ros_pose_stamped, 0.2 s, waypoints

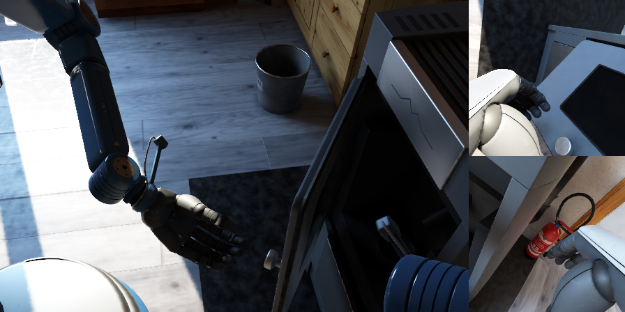R 779 -294 790, 0 0 -100, 100 0 0, 136, tips 21 -15 175, 30 148 177, 6 149 178, -18 150 173, -40 147 146. L 525 38 624, 82 -58 -1, -14 -21 97, 93, tips 22 -10 177, 30 -124 178, 6 -124 178, -18 -125 173, -39 -127 155. Camera 432 -455 1431, 12 66 -74, 99 -16 2
right_pose: {position: {x: 0.7794, y: -0.2940, z: 0.7902}, orientation: {x: -0.707, y: -0.707, z: 0.001, w: 0.001}}
right_gripper: {position: 0.1363}
right_thumb: {thumb_x: 0.0212, thumb_y: -0.0155, thumb_z: 0.1753}
right_index: {index_x: 0.0299, index_y: 0.1484, index_z: 0.1770}
right_middle: {middle_x: 0.0056, middle_y: 0.1491, middle_z: 0.1780}
right_ring: {ring_x: -0.0178, ring_y: 0.1497, ring_z: 0.1727}
right_little: {little_x: -0.0399, little_y: 0.1470, little_z: 0.1459}
left_pose: {position: {x: 0.5250, y: 0.0380, z: 0.6237}, orientation: {x: 0.667, y: 0.242, z: 0.404, w: 0.578}}
left_gripper: {position: 0.0932}
left_thumb: {thumb_x: 0.0215, thumb_y: -0.0096, thumb_z: 0.1766}
left_index: {index_x: 0.0297, index_y: -0.1242, index_z: 0.1783}
left_middle: {middle_x: 0.0058, middle_y: -0.1240, middle_z: 0.1779}
left_ring: {ring_x: -0.0176, ring_y: -0.1248, ring_z: 0.1725}
left_little: {little_x: -0.0389, little_y: -0.1269, little_z: 0.1546}

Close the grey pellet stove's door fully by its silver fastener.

right_pose: {position: {x: 0.7795, y: -0.2939, z: 0.7902}, orientation: {x: -0.707, y: -0.707, z: 0.000, w: 0.001}}
left_pose: {position: {x: 0.5397, y: 0.0242, z: 0.6218}, orientation: {x: 0.667, y: 0.242, z: 0.404, w: 0.578}}
left_gripper: {position: 0.0814}
left_thumb: {thumb_x: 0.0215, thumb_y: -0.0176, thumb_z: 0.1766}
left_index: {index_x: 0.0297, index_y: -0.1182, index_z: 0.1783}
left_middle: {middle_x: 0.0058, middle_y: -0.1170, middle_z: 0.1779}
left_ring: {ring_x: -0.0176, ring_y: -0.1178, ring_z: 0.1725}
left_little: {little_x: -0.0389, little_y: -0.1179, little_z: 0.1546}
